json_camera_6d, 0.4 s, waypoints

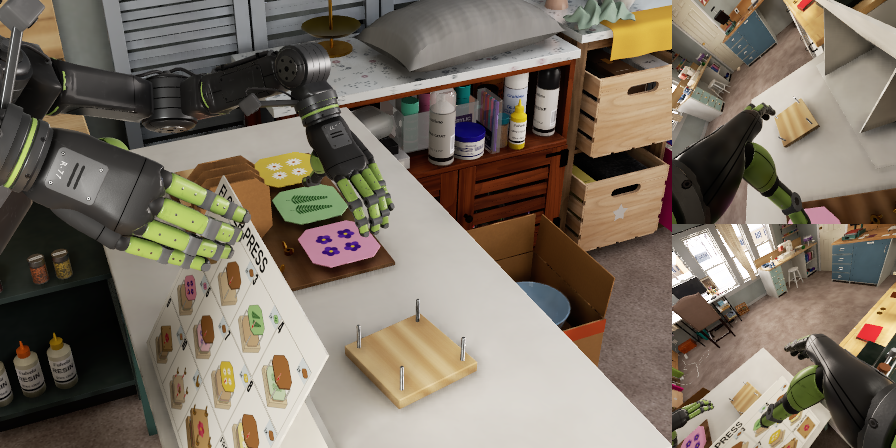R -134 -25 773, 42 16 89, 81 38 -45, 96, tips 15 -12 123, 21 106 124, 4 106 125, -13 107 122, -28 104 102. L 1 -17 1303, 3 84 55, -54 -45 71, 96, tips 15 36 107, 21 -130 107, 4 -130 108, -13 -130 105, -30 -122 87. Base. Camera 870, -4 -84 -54
{"right": {"position": [-0.134, -0.025, 0.773], "rotation": [0.411, -0.911, -0.032, 0.809, 0.381, -0.448], "gripper": 0.096, "thumb": [0.015, -0.012, 0.123], "index": [0.021, 0.106, 0.124], "middle": [0.004, 0.106, 0.125], "ring": [-0.013, 0.107, 0.122], "little": [-0.028, 0.104, 0.102]}, "left": {"position": [0.001, -0.017, 1.303], "rotation": [-0.839, 0.318, -0.442, -0.543, -0.448, 0.710], "gripper": 0.096, "thumb": [0.015, 0.036, 0.107], "index": [0.021, -0.130, 0.107], "middle": [0.004, -0.130, 0.108], "ring": [-0.013, -0.130, 0.105], "little": [-0.030, -0.122, 0.087]}, "base": [0.000, 0.000, 0.000]}

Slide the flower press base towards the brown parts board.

{"right": {"position": [-0.134, -0.025, 0.774], "rotation": [0.411, -0.911, -0.033, 0.809, 0.381, -0.447], "gripper": 0.096, "thumb": [0.015, -0.012, 0.123], "index": [0.021, 0.106, 0.124], "middle": [0.004, 0.106, 0.125], "ring": [-0.013, 0.107, 0.122], "little": [-0.028, 0.104, 0.102]}, "left": {"position": [0.018, 0.010, 1.288], "rotation": [-0.839, 0.318, -0.442, -0.543, -0.448, 0.710], "gripper": 0.096, "thumb": [0.015, 0.036, 0.106], "index": [0.021, -0.130, 0.107], "middle": [0.004, -0.130, 0.108], "ring": [-0.013, -0.131, 0.104], "little": [-0.031, -0.125, 0.084]}, "base": [0.000, 0.000, 0.000]}
